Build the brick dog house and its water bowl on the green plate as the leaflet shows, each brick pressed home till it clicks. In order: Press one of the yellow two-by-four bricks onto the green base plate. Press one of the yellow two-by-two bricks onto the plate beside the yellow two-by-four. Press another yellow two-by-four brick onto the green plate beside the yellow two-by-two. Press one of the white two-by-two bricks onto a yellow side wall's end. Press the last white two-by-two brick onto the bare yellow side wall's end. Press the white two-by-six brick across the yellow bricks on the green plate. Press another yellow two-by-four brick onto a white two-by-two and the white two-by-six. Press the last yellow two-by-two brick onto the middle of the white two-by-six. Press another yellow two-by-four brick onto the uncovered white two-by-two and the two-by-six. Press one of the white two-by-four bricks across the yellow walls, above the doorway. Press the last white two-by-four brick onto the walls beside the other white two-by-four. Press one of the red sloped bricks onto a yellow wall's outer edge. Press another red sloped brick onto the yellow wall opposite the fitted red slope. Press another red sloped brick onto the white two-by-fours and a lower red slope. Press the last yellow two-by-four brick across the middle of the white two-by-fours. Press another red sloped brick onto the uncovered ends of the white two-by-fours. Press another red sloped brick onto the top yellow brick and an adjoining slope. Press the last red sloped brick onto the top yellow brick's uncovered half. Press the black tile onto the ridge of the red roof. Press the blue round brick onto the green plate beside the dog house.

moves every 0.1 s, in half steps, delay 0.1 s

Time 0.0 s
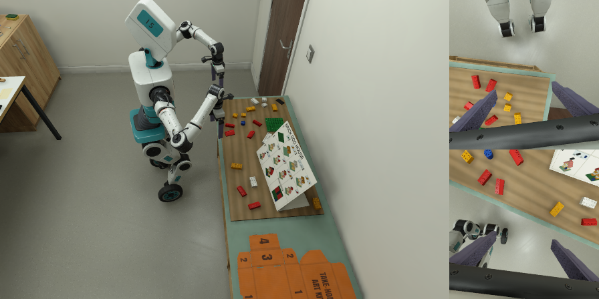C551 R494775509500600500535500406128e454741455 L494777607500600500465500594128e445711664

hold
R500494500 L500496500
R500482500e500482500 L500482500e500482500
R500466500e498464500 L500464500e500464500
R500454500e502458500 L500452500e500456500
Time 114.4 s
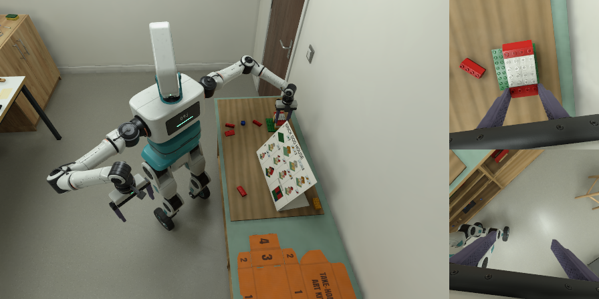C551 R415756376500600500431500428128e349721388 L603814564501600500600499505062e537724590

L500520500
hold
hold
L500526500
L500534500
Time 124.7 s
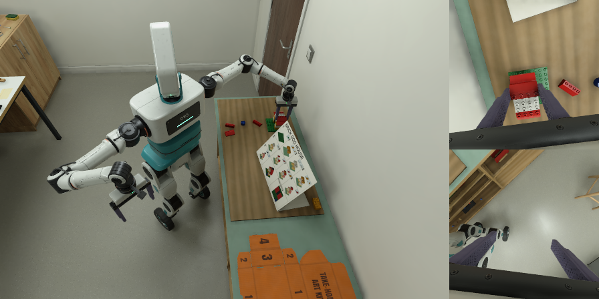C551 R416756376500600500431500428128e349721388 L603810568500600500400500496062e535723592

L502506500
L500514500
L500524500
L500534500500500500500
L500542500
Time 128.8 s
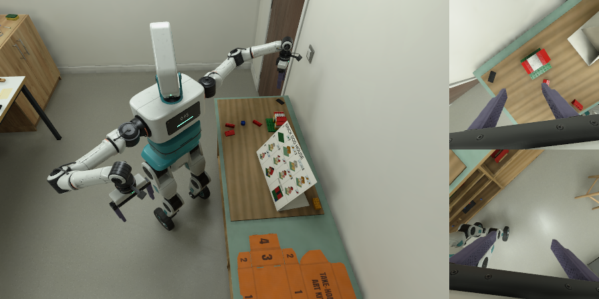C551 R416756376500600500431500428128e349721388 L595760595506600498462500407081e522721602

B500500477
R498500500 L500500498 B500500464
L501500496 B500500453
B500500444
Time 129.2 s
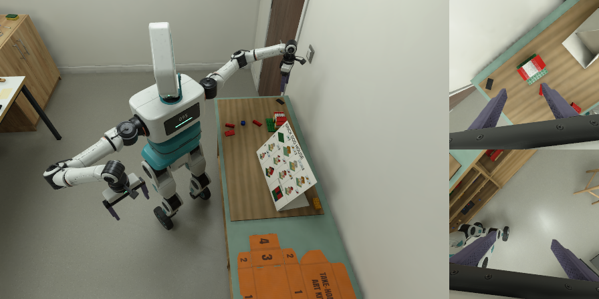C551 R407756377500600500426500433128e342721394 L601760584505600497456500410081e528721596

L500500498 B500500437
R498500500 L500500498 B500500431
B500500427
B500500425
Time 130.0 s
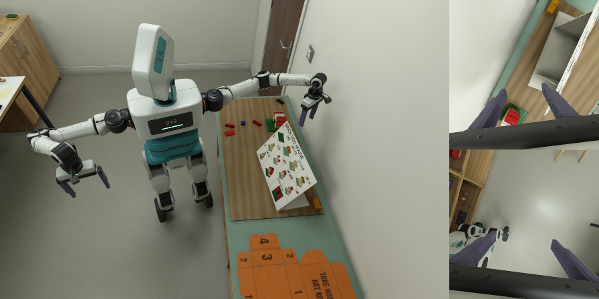C551 R356756399500600500404500471128e303721447 L620760501504600496422500438081e561721540

B500500446
L502500502 B500500455
R502500500 B500500466
B500500478
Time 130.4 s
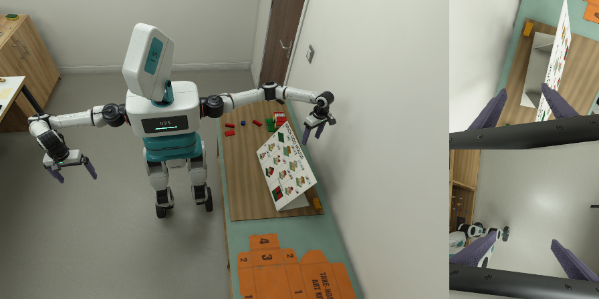C551 R342756411500600500401500485128e297721462 L618760474503600495413500450081e565721525

L500500502 B500500490
R502500498 L501500504 B505500498
B515500500
B527500499
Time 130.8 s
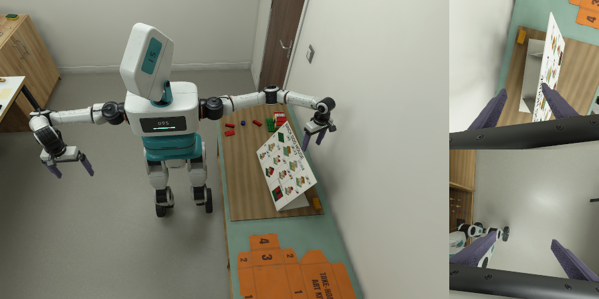C551 R338756415500600500401500490128e296721467 L617760467503600495411500454081e565721519

B538500498
L499502496 B548500497
B556500497
B561500497
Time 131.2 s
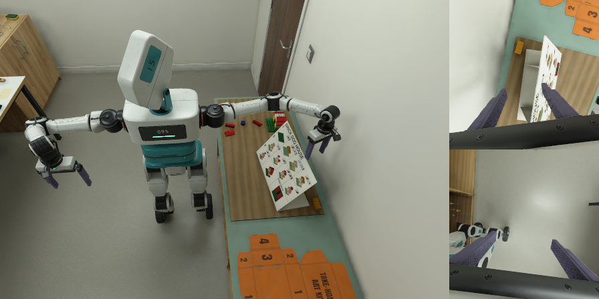C551 R340756396500600500400500490128e298721445 L618760447503600495411500454081e568721496

B563500496
B563499496
B560499496
B555500497
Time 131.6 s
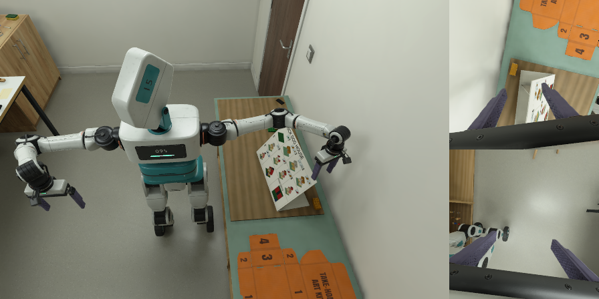C551 R341756373500600500400500491128e299722425 L620760420503600495411500455081e570721473

B549500497
B540500498
B530500498
B518500499
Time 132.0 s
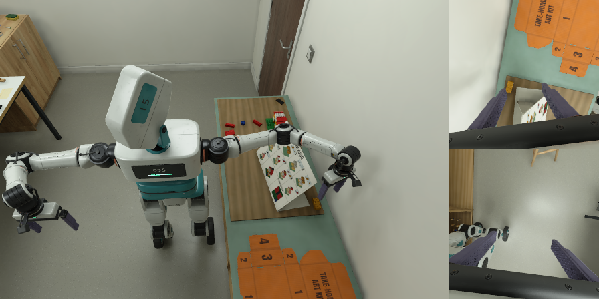C551 R343756351500600500400500492128e301722404 L622760396503600495410500456081e572721450

hold
hold
hold
hold
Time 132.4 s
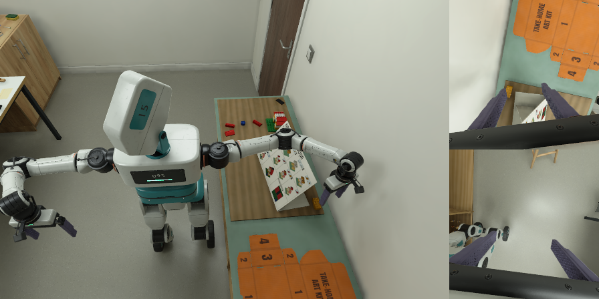C551 R343756347500600500400500492128e301722400 L622760391503600495410500456081e572721445

hold
hold
hold
L509516516498480500500e494494517
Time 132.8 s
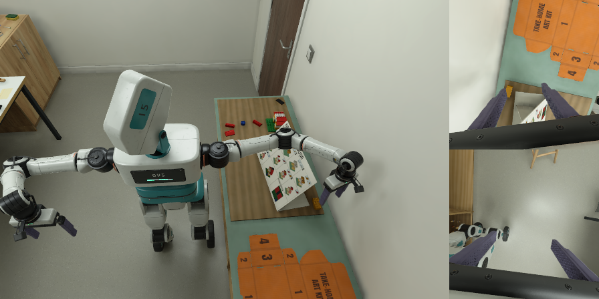C551 R343756347500600500400500492128e301722400 L622760392503600495410500456081e572721446

L517534534498458500500e486490536
L524548554498442498500
L528556563496430497500
L531560566496426497500
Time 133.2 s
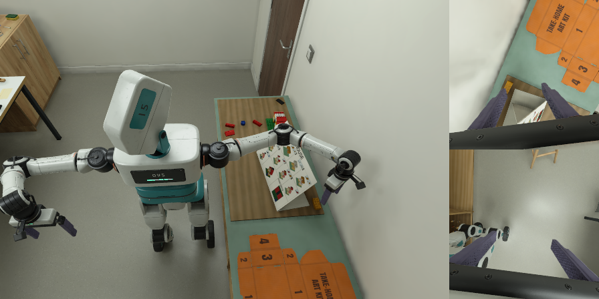C551 R343756347500600500400500492128e301721400 L626767398505600495426501433081e570719452

L533560566499426496500e485510532
L531560566499426496500e486512528
L528556563499428496500e487512524
L521544549499446496500
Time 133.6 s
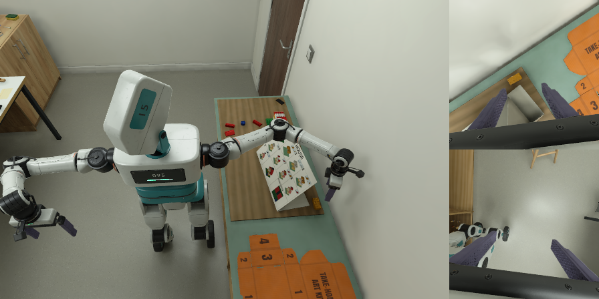C551 R343756347500600500400500492128e301721400 L633782415510599498481500402081e566721461

L514528531500466498500
L507512516500482498500
hold
L500500500
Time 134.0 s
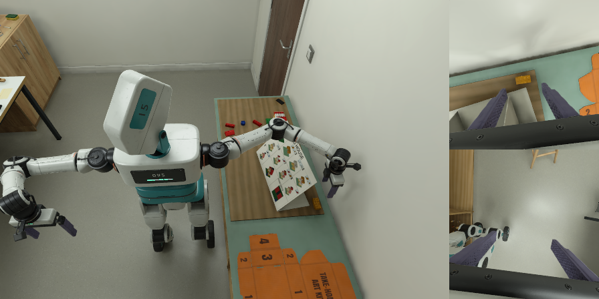C551 R343756347500600500400500492128e301722400 L636787420512599500504500400081e565722462

hold
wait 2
L500498500
L502498502
hold
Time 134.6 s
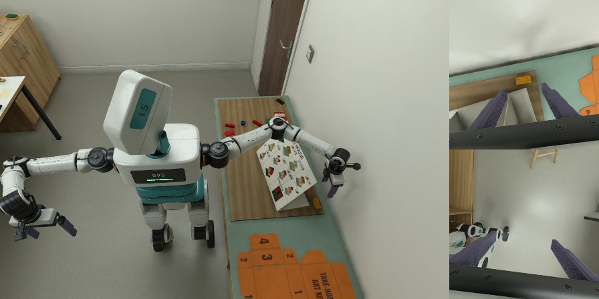C551 R343756347500600500400500492128e301722400 L636787421512599500504500400081e565722462

L500500500
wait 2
Le500494500
Le500474498
Le501462496
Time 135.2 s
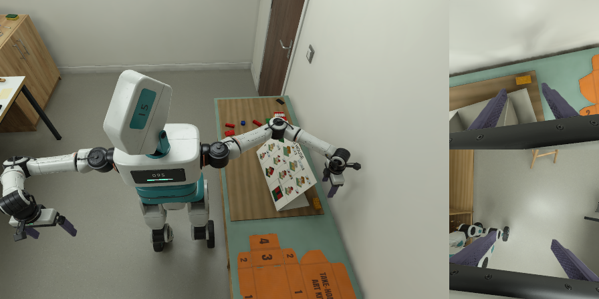C551 R343756347500600500400500492128e301721400 L636787421512599500504500400081e565719462

Le499460496
Le499460494
Le500462492
Le500462488
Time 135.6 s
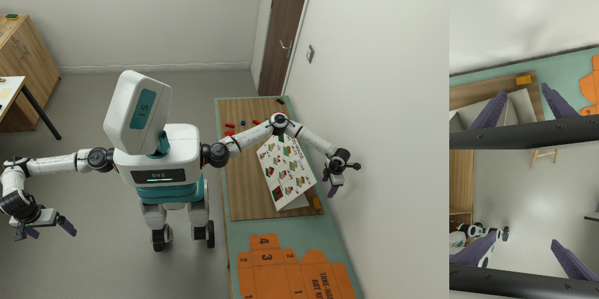C551 R343756347500600500400500492128e301722400 L636787421512599501504500400081e565713461

Le501462486
Le499462485
Le499464484
Le500468482
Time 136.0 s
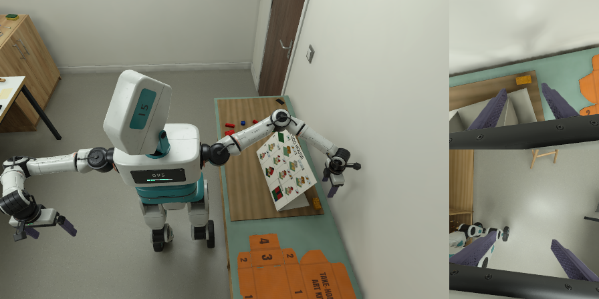C551 R343756347500600500400500492128e301721400 L636787421513599501504500400081e565704458

hold
hold
L500500500
hold
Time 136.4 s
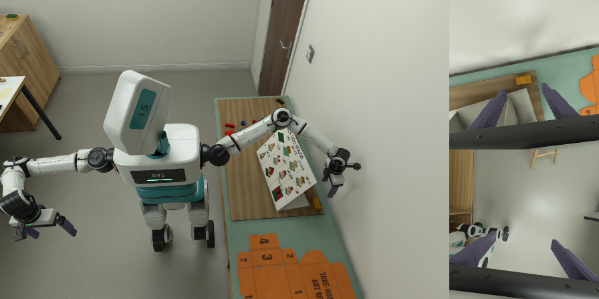C551 R343756347500600500400500492128e301722400 L636787421512599500504500400081e564700456

hold
L499518504
L498536508500498502500
L499552506
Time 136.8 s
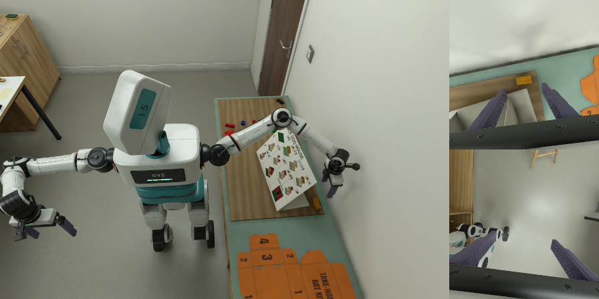C551 R343756347500600500400500492128e301722400 L636789421512599500504500400081e564700456

L502558502
L502556500502500502500
L500550500
L500546500500500502500
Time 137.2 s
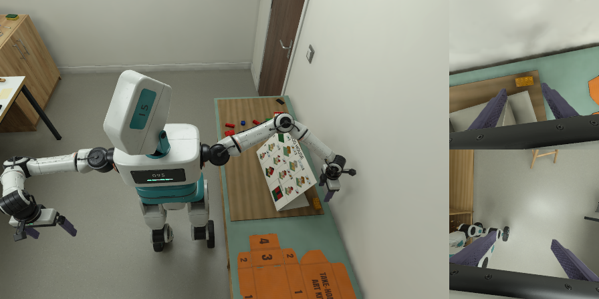C551 R343756347500600500400500492128e301722400 L636801422510599501505500400081e567705453

L502544500500500502500
L502546500500500502500
L500550500499500504500
L500550500
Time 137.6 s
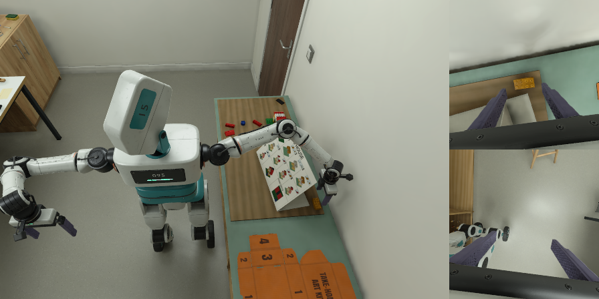C551 R343756347500600500400500492128e301722400 L636813422508600500505500400081e570711448

L502546500
L502544502502500500500
L500542502
L500532498
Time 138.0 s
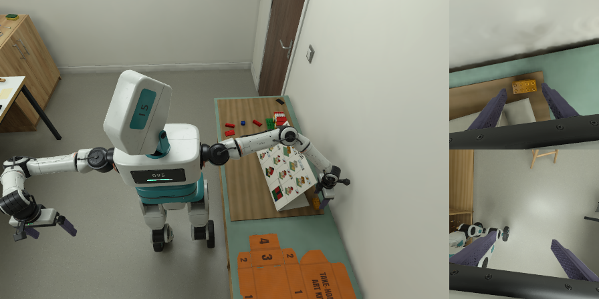C551 R343756347500600500400500492128e301722400 L636822422507600501504500400081e572715445

L500520500
L500508500
hold
hold
